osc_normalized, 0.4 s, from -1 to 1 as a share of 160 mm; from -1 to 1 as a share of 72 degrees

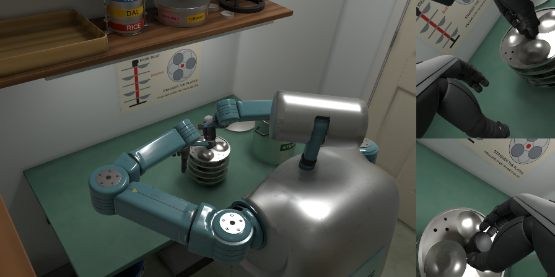R 555 -81 181, 0 3 -100, 92 -39 -1, 40, tips 15 19 124, 21 75 125, 4 74 125. L 511 79 192, 0 0 -100, -94 34 0, 70, tips 15 -5 124, 21 -89 126, 4 -89 125. Base. Camera -269 620 1042, 60 -51 -62, -61 -79 6

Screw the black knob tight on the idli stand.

[-0.018, -0.007, 0.007, -0.021, -0.003, 0.591, 0.16, 0.000, 0.000, 0.000, 0.000, 0.000, 0.000, 0.000, 0.008, 0.003, 0.000, 0.000, 0.000, 0.000, 0.000, 0.000, -0.45, 0.000, 0.000, 0.000, 0.000, 0.000, 0.000, 0.000, 0.000, 0.000, 0.000, 0.000, 0.000]
